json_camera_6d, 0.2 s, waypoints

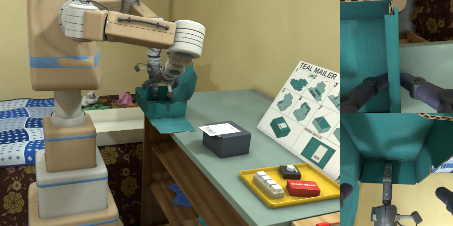R -45 -107 1474, -28 27 92, -95 6 -31, 104, tips 0 -63 146, 0 58 147. L -78 -81 1641, -5 94 34, -31 -34 89, 5, tips 0 10 143, 0 -11 145. Base. Camera 1336, 5 -94 -34
{"right": {"position": [-0.045, -0.107, 1.474], "rotation": [0.137, 0.960, -0.244, -0.949, 0.056, -0.311], "gripper": 0.104, "thumb": [0.000, -0.063, 0.146], "index": [0.000, 0.058, 0.147]}, "left": {"position": [-0.078, -0.081, 1.641], "rotation": [-0.949, 0.058, -0.310, -0.311, -0.340, 0.888], "gripper": 0.005, "thumb": [0.000, 0.010, 0.143], "index": [0.000, -0.011, 0.145]}, "base": [0.000, 0.000, 0.000]}

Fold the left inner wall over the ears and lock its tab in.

{"right": {"position": [-0.054, -0.125, 1.525], "rotation": [0.133, 0.963, -0.237, -0.950, 0.056, -0.308], "gripper": 0.088, "thumb": [0.000, -0.055, 0.146], "index": [0.000, 0.047, 0.147]}, "left": {"position": [-0.078, -0.079, 1.642], "rotation": [-0.949, 0.059, -0.309, -0.310, -0.341, 0.887], "gripper": 0.000, "thumb": [0.000, 0.005, 0.141], "index": [0.000, -0.005, 0.143]}, "base": [0.000, 0.000, 0.000]}
